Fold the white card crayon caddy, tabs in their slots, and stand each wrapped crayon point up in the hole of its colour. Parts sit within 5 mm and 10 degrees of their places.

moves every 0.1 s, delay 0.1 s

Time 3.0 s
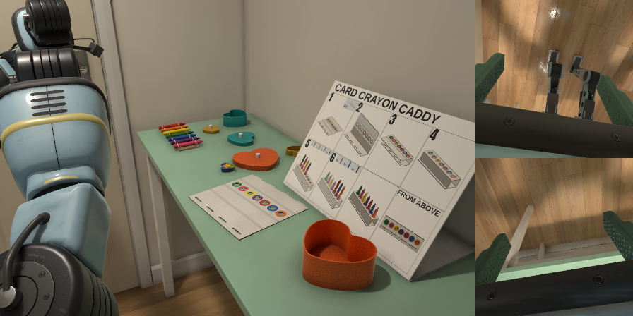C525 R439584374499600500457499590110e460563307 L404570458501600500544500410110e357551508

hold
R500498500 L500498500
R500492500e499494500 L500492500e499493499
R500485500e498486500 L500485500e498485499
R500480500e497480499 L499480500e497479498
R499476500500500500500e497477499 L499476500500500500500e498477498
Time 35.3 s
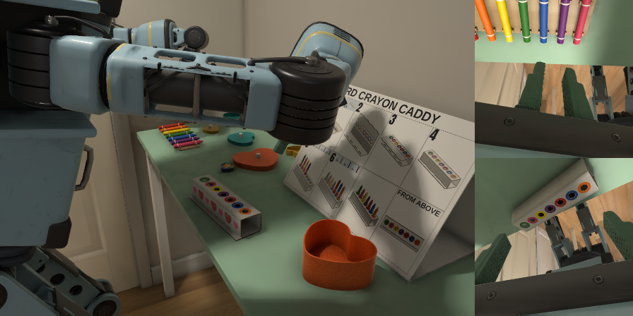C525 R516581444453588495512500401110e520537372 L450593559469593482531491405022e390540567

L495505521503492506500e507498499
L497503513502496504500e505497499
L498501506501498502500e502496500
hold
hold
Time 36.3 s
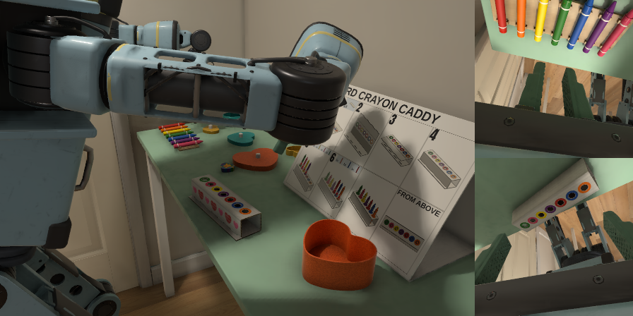C525 R516582444453588495511500401110e520537372 L448596570462591481543500410022e393537567

R500500500 L487528529
L489534524
L493535516501501500500
L496532509
L498523504
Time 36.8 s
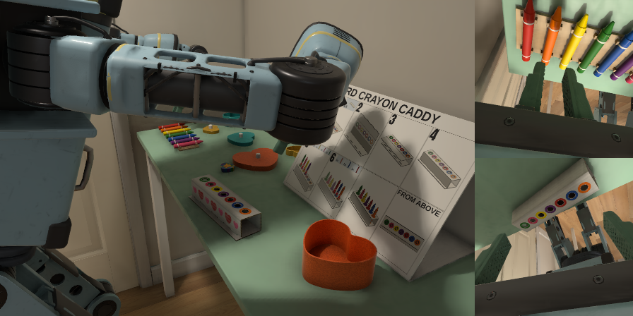C525 R516582444453588495511500401110e520537372 L442610582462590481543500410022e393543565

L499514503
L500506502
hold
hold
L499507499
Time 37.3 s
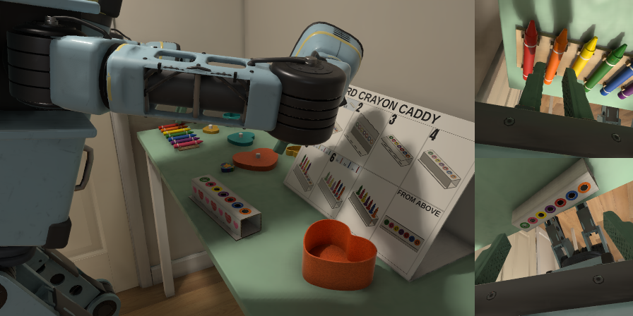C525 R516581444453588495511500401110e520537372 L441618584462591482543500410022e394546564

L498514499
L498515499
L500512500
L500508500
L500505499
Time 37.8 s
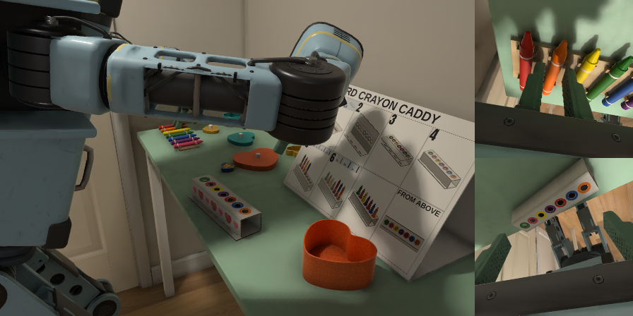C525 R516582444453588495511500401110e520537372 L441623584462591482543500410022e395549563

hold
hold
L500501500500500500488
hold
hold
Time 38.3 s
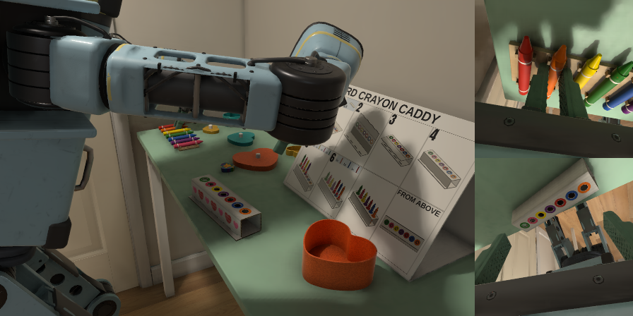C525 R516582444453588495511500401110e520537372 L441624584462591482543500410013e395549563

hold
L500499500500500500496
L500490500e497491503
L501477498
L506464490
L511458479
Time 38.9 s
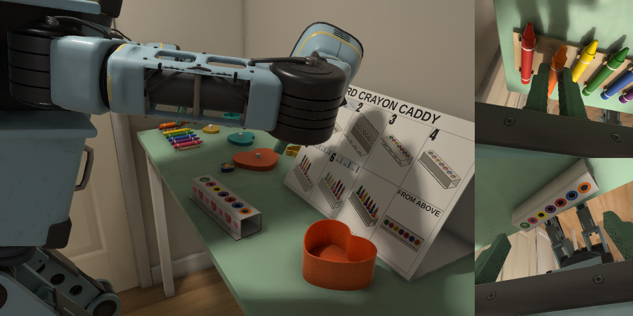C525 R516581444453588495511500401110e520537372 L441618583462591482543500410013e394546564

L518460472
L524467467
L527473462499501500500e518491497
L528478461499501499500
L525484463499504493500
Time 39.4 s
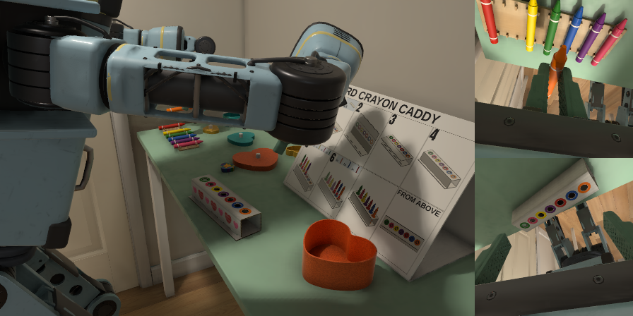C525 R516581444453588495511500401110e520537372 L453599565462591483542500409013e397540565

L522490467498507487500
L519493469498508484500
L519494468498508483500
L518494466498508483500e492500502
L517495466498508483500e493500502
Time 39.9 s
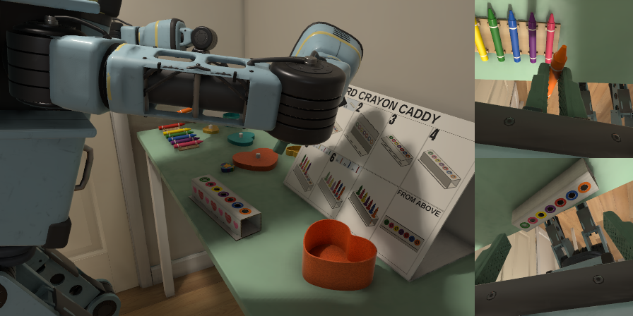C525 R516581444453588495511500401110e520537372 L465594547484597484528489405013e397539565

L515496465497509483500e493503502
L514498464497509484500e494506501
L512498464498508484500e494506500
L511497463498508483500e494506500
L509498463498509483500
